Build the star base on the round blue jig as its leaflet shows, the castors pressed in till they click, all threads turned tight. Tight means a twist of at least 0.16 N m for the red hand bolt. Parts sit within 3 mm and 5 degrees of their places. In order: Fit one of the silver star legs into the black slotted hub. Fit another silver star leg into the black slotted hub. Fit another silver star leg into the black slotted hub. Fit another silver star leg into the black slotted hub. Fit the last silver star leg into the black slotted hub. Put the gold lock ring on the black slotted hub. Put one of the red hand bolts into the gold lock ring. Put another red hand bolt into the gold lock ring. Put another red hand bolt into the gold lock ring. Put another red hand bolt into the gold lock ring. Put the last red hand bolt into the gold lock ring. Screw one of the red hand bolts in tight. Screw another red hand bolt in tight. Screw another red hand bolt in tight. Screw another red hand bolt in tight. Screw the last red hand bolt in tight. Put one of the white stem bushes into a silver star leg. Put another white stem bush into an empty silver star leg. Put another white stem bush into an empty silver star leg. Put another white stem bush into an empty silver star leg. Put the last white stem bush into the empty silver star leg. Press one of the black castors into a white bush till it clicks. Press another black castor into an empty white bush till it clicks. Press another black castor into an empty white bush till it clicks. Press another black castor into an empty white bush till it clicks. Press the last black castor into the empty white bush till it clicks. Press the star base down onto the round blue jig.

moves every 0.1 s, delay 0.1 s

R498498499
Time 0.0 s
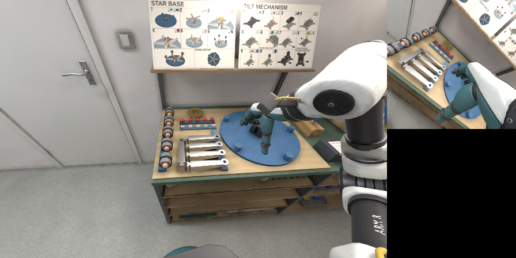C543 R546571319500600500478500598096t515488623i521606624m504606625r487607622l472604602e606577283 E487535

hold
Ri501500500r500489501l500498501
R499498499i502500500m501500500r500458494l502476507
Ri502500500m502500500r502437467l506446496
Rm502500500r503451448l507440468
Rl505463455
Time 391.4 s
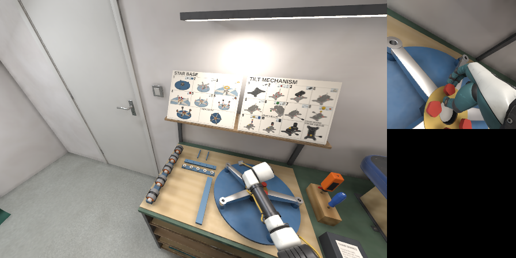C536 R590677367500600500548500587029t515524624i524568625m507569625r490541563l478540557e572630266 E487535

R500498500501453501500
R500498500501456501500r500500502
R500498500500458501500r500500502l501500501
R499498500500459501500
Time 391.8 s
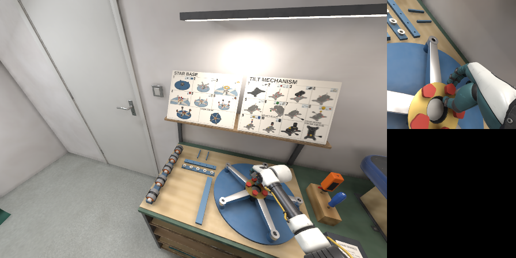C536 R590678367500600500485500599029t515524624i523569625m507569625r490540565l478540558e587623263 E487535

R499498500500460501500t500502500m500497500l501499501
R500498500500459500500t500505500i500497500m500495500
R500498500500458500500m500499500
R498498499501463501500i500496500
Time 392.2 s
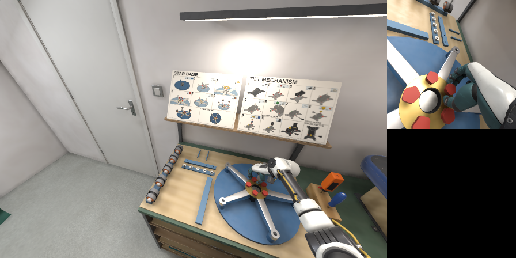C536 R590678367500600500434501575025t515527624i523568625m506567626r490540566l479539560e590616273 E487535

R497497498501478501500t500505499i500498500m500496499
R498497499500497500500t501519494i499493498m499489496r500500497l500500498
R500498499499519499500t502524491i499491497m499488495
R500498499500534499500t502521493i499493498m500490496r500500497l501500497
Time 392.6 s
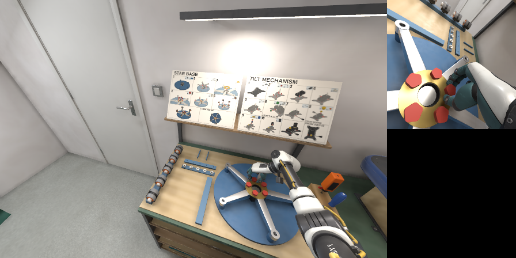C536 R590678367499600499419500559021t515529624i523565625m506565625r490540565l479539558e587613282 E487535

R499497499501541500500i499492498r500500497
R499497499501541500500t501519494r500500497l501501497
R499498499500541500500i499492498r500500497
R499498500500541500500t501516495i499494498m499491497r500500497l500500498
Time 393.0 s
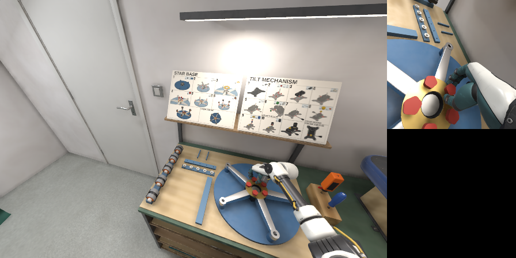C536 R590678367500600500462500593020t516530624i524565625m507565625r490540561l480540555e591618268 E487535

R499498500500542500500t501514496l500500498
R499498499500544500500t501513497i499495499m499492498r500501497l500500498
R500498499499548500500t501512497l500501498
R500498500499550499500t501513496
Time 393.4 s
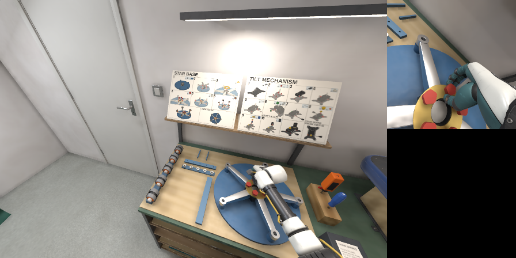C536 R590678367499600500521500598021t516530624i524566625m506566626r491541558l479540552e583626263 E487535

R500498500499552499500r499501499l500501499
R500498499500553499500t500512497i499495499m500493498l500501499
R500498499500553499500t499510497i499496499m500494498r499501499
R500498499499553499500t499509497i499497499r500502499
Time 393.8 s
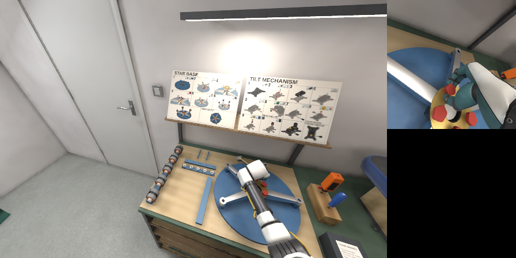C536 R590678367499600500581501558021t516529624i524566625m506565626r490542557l478541551e567631270 E487535

R500498499499552500500t499509498m500495498
R500498498499550500500
R500498498499546500500t500513497i499496499m500494498
R500498498499541499500t500511497i500497499m500495498
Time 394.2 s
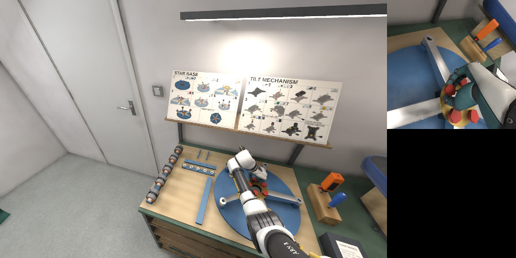C536 R590678367499600500600501491022t515528625i523565625m507565625r490543556l478541551e555625287 E487535

R500498498500525499500t500503499i500499500m500498500
Rt500499500i500501500m500501500
R499498497t501497500i500504500m499503500
R499498498500500501500t501497500
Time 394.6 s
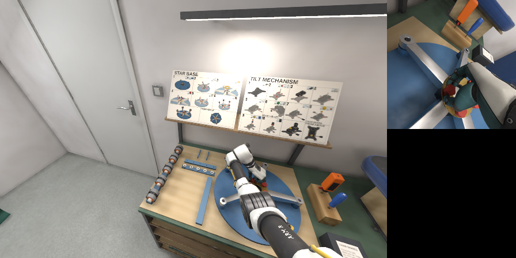C536 R590678367500600500592500462024t515527625i524566625m507565626r490543556l478541551e551616298 E487535

Ri500502500
Ri500499500m500503500
R500499498m500504500
hold
hold
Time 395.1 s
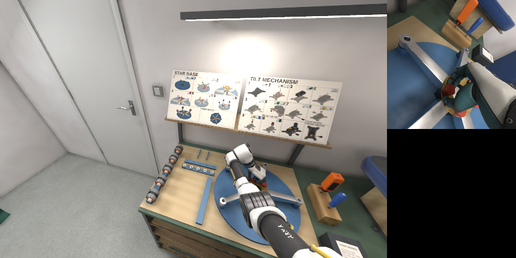C536 R590678367499600500592501462027t515525624i524568625m506566625r490543556l478541551e551615298 E487535

R500499498500484500500m500505501
R500499498501469500500
R501499497501458500500
R502499498501452500500m501505501
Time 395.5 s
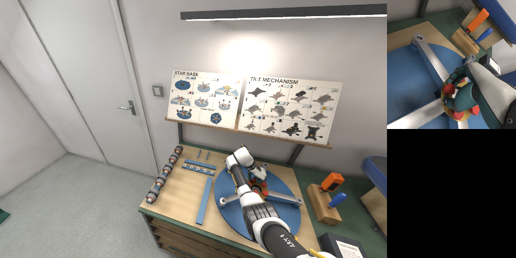C536 R590678367499600500599501488029t515525624i524568625m506568625r490543556l478541551e553621292 E487535

R500498499501447500500m500501500
R498498499501445500500m500499500r500498503l500500503
R498497499501445500500i500501501m500498500r500499503l500499503
R499498499501445500500r500498506l501498506
